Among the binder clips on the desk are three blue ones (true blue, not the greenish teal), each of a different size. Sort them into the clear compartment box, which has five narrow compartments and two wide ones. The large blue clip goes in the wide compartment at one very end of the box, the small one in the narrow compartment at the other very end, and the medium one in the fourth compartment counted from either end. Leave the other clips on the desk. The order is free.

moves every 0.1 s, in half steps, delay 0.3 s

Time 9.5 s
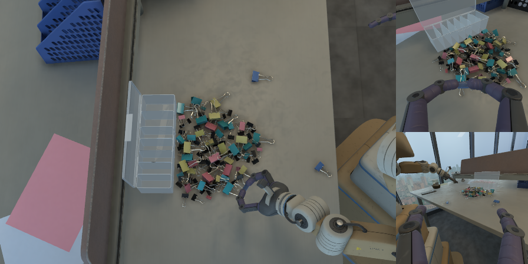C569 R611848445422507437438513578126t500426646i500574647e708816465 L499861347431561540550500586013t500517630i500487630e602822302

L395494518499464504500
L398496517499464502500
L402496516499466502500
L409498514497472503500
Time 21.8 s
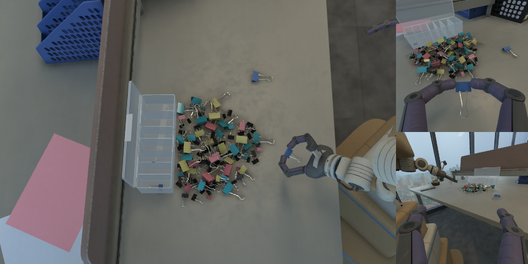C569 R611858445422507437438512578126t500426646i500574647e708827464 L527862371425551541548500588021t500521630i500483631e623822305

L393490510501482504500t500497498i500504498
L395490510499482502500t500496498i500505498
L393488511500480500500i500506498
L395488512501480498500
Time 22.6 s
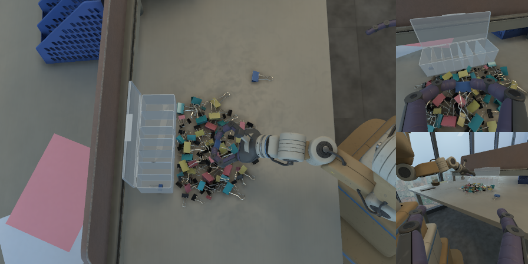C569 R611858445422507437438513578126t500426646i500574647e708827464 L479858376414548519522500598020t500521629i500484631e588841336

L398490509498482491500
L409496508500484492500
L417500506500490494500
L432504504499494498500
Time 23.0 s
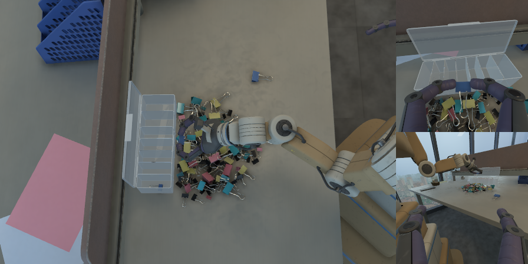C569 R611858445422507437438513578126t500426646i500574647e708827464 L456857378415553506508500600020t500521629i500484631e565836350

L441508502
L462508502
L485504500
Lt500497499i500505498
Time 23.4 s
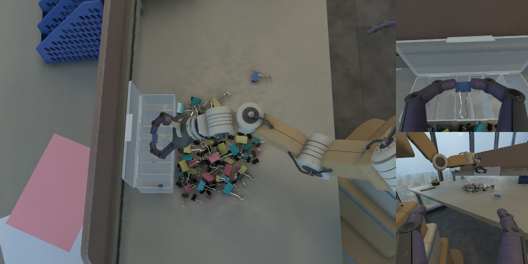C569 R611858445422507437438513578126t500426646i500574647e708827464 L440858380417555501502500600020t500521629i500484631e550828357

Li500504498
Lt500498499
hold
hold
L503496497
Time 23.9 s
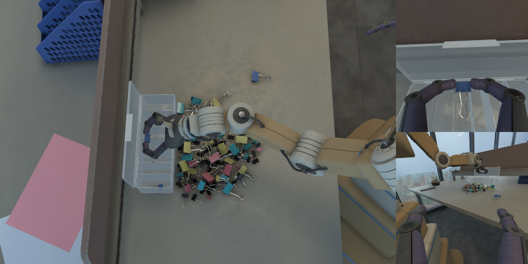C569 R611858445422507437438513578126t500426646i500574647e708827464 L438859380417555501502500600021t500521630i500483631e549827357

hold
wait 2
L501510498501500498500
L501524496
L501528496
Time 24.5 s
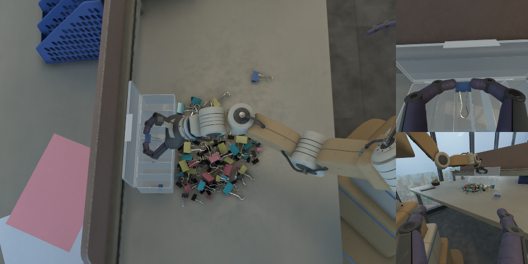C569 R611858445422507437438513578126t500426646i500574647e708827464 L438859380417555501502500600021t500521630i500484631e549828357

L503528497
L502522499
L501516498
hold
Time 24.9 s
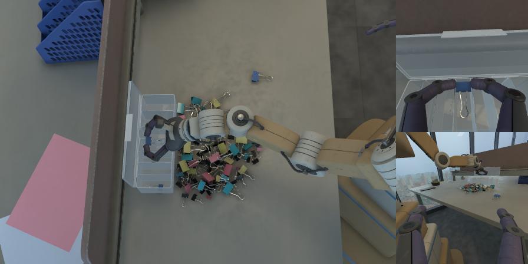C569 R611858445422507437438513578126t500426646i500574647e708827464 L438864379417556501502500600021t500521630i500484631e549828356

hold
hold
hold
Lt500498500i500503499
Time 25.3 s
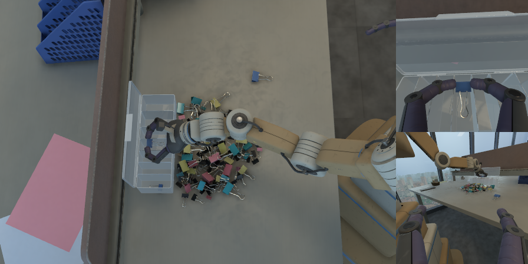C569 R611858445422507437438513578126t500426646i500574647e708827464 L438867379417556502502500600021t500521630i500484631e549828356

L502498499t500499500i500501500
Lt500501500i500499500
Lt500503500i500497500
Lt500506500i500495499
Lt500506500i500492500
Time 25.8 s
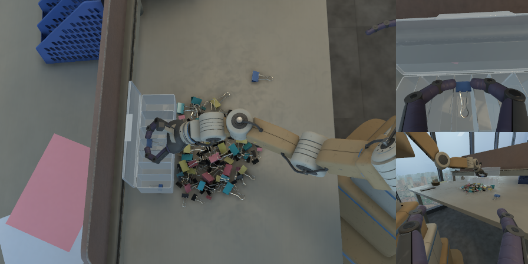C569 R611858445422507437438513578126t500426646i500574647e708827464 L438867379417556502502500600022t500522630i500483631e549828356

Lt500502500i500494500
Lt500499500
hold
hold
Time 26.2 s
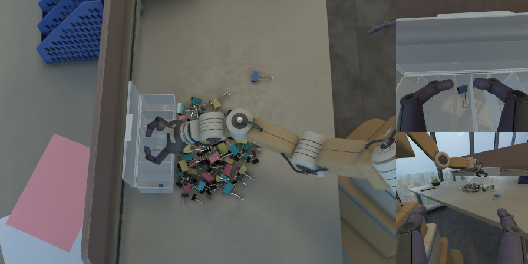C569 R611858445422507437438513578126t500426646i500574647e708827464 L438867379417556502502500600035t500528630i500476631e549828356

hold
hold
R501500498 L501496498
R501508498e496512499 L501494498e497510497
R501516498e497524497 Le499522498
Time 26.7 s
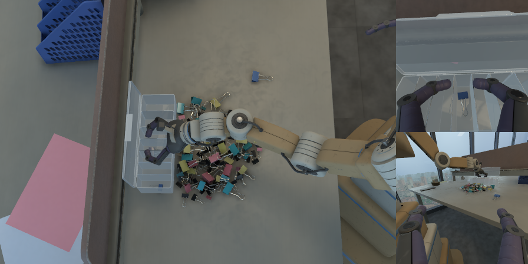C569 R611858445422507437438513578126t500426646i500574647e708827464 L438867379417556502502500600034t500526630i500475631e549828356

R502524499e498532499 Le499530502
R502528499e498532499 Le497530503
R501526498e496532499 Le497528503
R501522498e496528501 L501498498e497524503
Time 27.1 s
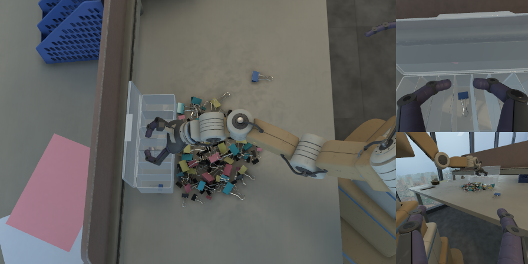C569 R611862445422507437438513578126t500426646i500574647e708832463 L438867379417556502502500600034t500526630i500475631e549832356

R501516498e498520501 Le498516501
Re498510501
hold
hold
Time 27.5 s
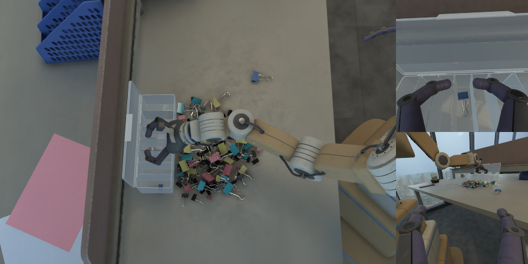C569 R611868445422507437438513578126t500426646i500574647e708838463 L438867379417556502502500600034t500526630i500475631e548838356

hold
hold
Le491502481
Le481504457
Le476500445
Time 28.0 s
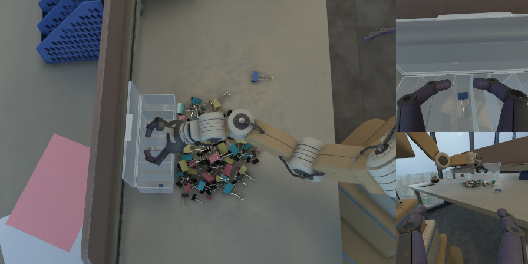C569 R611868445422507437438513578126t500426646i500574647e708838463 L438867379417556502502500600034t500526630i500475631e548838356

Le472496444
Le470492446
Le469488448
Le468482452
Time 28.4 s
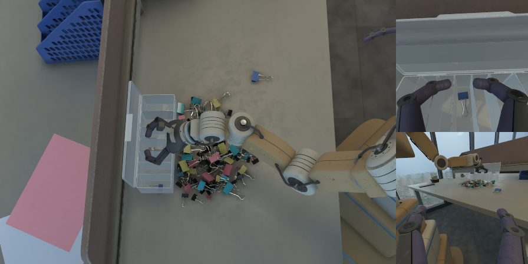C569 R611868445422507437438513578126t500426646i500574647e708838463 L438867379417556501502500600034t500526630i500475631e543838345

L508490500t500504500i500495500e475482458
L527472506e488492468
L548462514t500504500e498498479
L565462527500502500500e499498487
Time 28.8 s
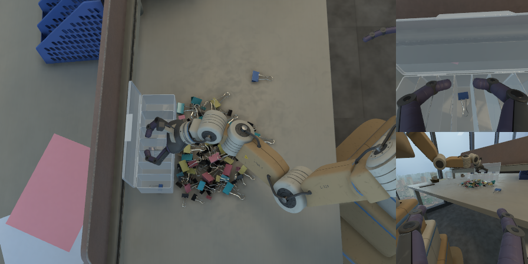C569 R611868445422507437438513578126t500426646i500574647e708838463 L438867379417556501502500600036t500527630i500474631e537835334

L577470542e490492497
L582486554501502498500e482484514
L583494561501504498500e475476530
L585498566501504498500e465464544
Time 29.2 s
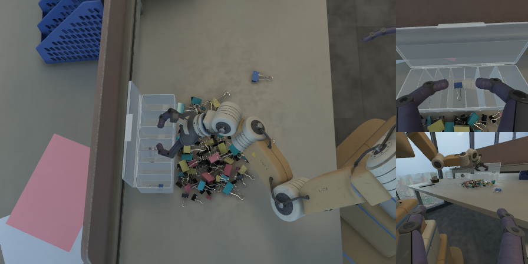C569 R611868445422507437438513578126t500426646i500574647e708838463 L452860385417556502503500600044t500531630i500470631e536834330

L585502566501504498500e455450556
L585502566e451436565
L582500563501502498500e463438566
L584498563501502498500e480450565
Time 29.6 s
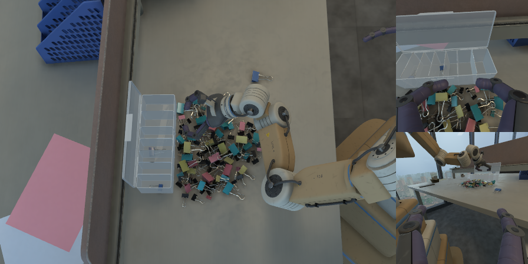C569 R611868445422507437438513578126t500426646i500574647e708838463 L470861399418556505506500600044t500531630i500470631e528826338

L585498561499504498500
L588498564
L584500563501504498500
L584504563
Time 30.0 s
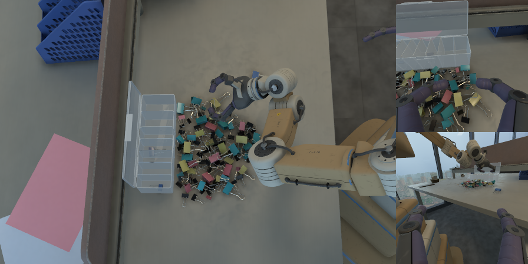C569 R611868445422507437438513578126t500426646i500574647e708838463 L488862413418557507508500600044t500531630i500470631e523814353

L581508560501504496500
L574518554
L568530548501504498500
L554538536
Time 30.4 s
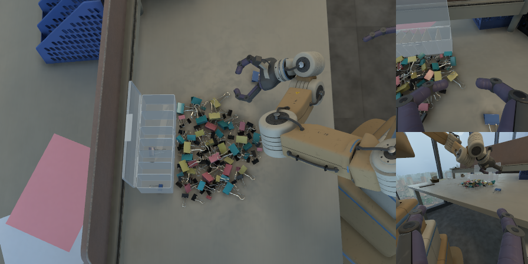C569 R611868445422507437438513578126t500426646i500574647e708838463 L505864427419557509510500599044t500531630i500470631e530814368

L542542528
L529544521
L520534512e548532505
L510516503e526516503
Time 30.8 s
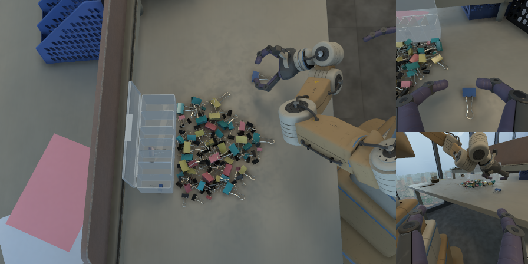C569 R611868445422507437438513578126t500426646i500574647e708838463 L518872436419558509512500599044t500531630i500470631e544822376

Le508506500
hold
hold
hold
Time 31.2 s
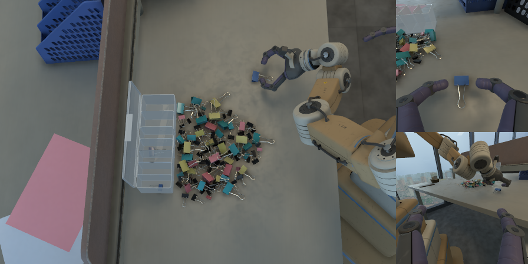C569 R611868445422507437438513578126t500426646i500574647e708838463 L520877438419558510512500599044t500531630i500470631e550826376

hold
L499496496
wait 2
L488506499500502500500
L477518500
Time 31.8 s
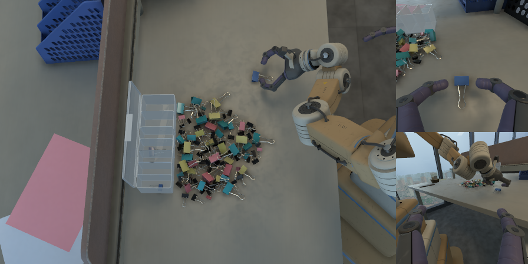C569 R611868445422507437438513578126t500426646i500574647e708838463 L520877438419558510512500599044t500531630i500470631e550826376

L476526497501502498500
L480526498501504498500
L484522498
L492518498
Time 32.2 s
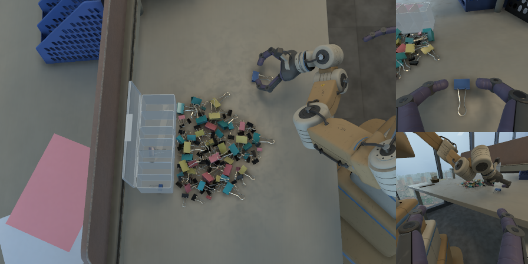C569 R611868445422507437438513578126t500426646i500574647e708838463 L516881438420559511513500599044t500531630i500470631e551829374

L499514498
L501510496
L501504496
hold
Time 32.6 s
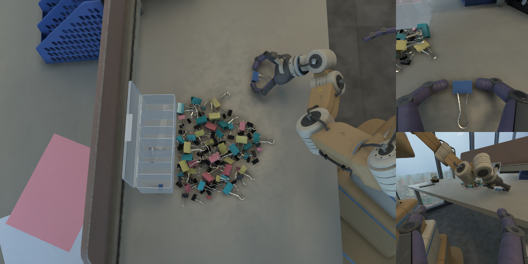C569 R611868445422507437438513578126t500426646i500574647e708838463 L514886438420559512514500599044t500531630i500470631e554832372

hold
Lt500493500i500505500
hold
hold
Li500505500
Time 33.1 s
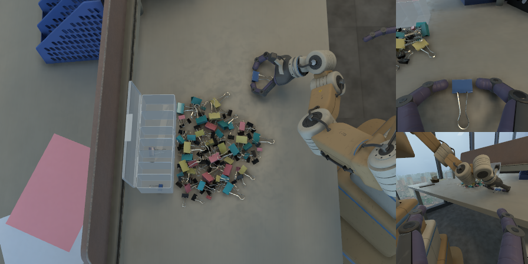C569 R611868445422507437438513578126t500426646i500574647e708838463 L514886438420559512515500599042t500529630i500470630e554832372

Lt500499500i500505500
Lt500503500
Li500504500
Li500504501
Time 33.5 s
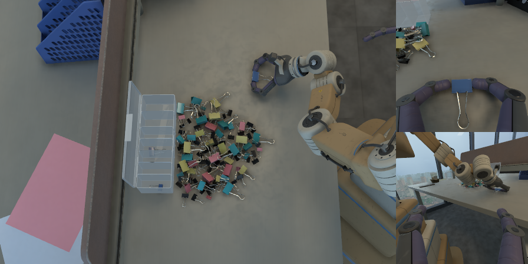C569 R611868445422507437438513578126t500426646i500574647e708838463 L514886438420559512515500599032t500524630i500475630e554832372

Li500504501
Li500504501
Li500505501
hold
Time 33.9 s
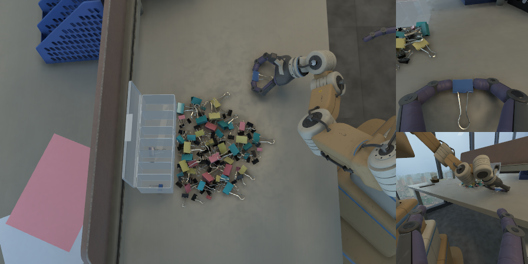C569 R611868445422507437438513578126t500426646i500574647e708838463 L514886438420559512515500599031t500526629i500479630e554832372

Lt500498501i500501500
Lt500496500i500503499
Lt500495499i500504498
Li500505498
L497492495t500496499
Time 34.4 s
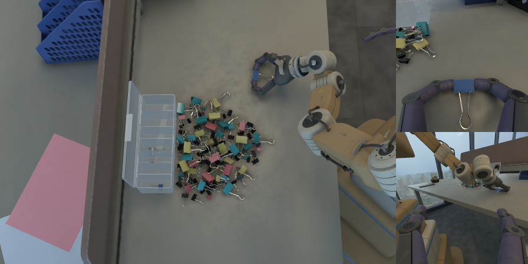C569 R611868445422507437438513578126t500426646i500574647e708838463 L514886438420559512515500599029t500526630i500480630e554832372

L493478494
L485456494t500497500
L480436490t500498500i500503500
L470424488499498502500i500503499
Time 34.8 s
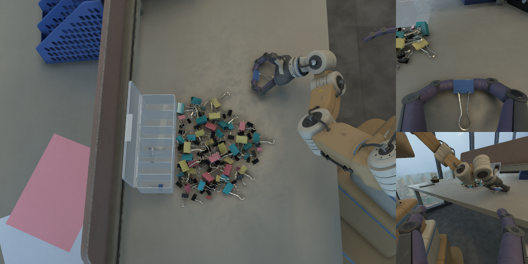C569 R611868445422507437438513578126t500426646i500574647e708838463 L514886438420559512515500599026t500524629i500481630e553832372

L453418481499496502500
L435424473499494502500t500498499i500504498
L420440467499494504500
L408458464501494504500
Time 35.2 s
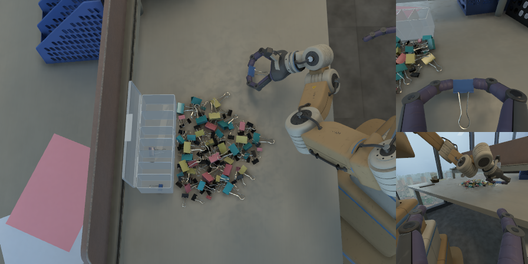C569 R611868445422507437438513578126t500426646i500574647e708838463 L508872436420558512514500599027t500524630i500481631e541823371

L404472463501494502500i500503499
L403478462501494502500
L401482462501496504500
L399482461499496504500
